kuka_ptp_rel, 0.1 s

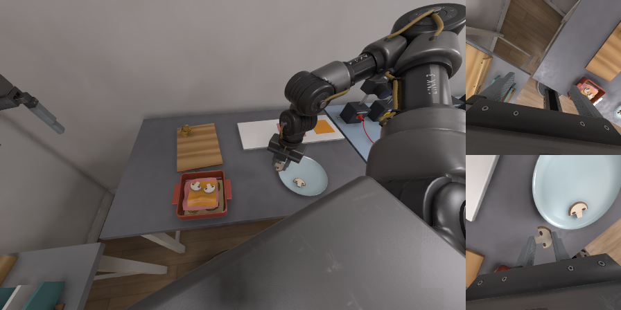R joints 117 54 -127 144 -69 -2 52, 341 -339 91, -1 0 -100, -85 -53 1, 32. L joints 137 24 -131 88 -74 42 145, 552 277 323, 0 0 -100, 0 -100 0, 110. Torso joints 762. Base. Head -26 52. Camera 118 -34 571, 56 -27 -78, -44 -90 0

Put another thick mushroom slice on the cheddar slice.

R: PTP_REL {A1 2.76, A2 -6.83, A3 -6.29, A4 -0.39, A5 8.09, A6 -0.96, A7 1.64}
R: GRIP(31.2)
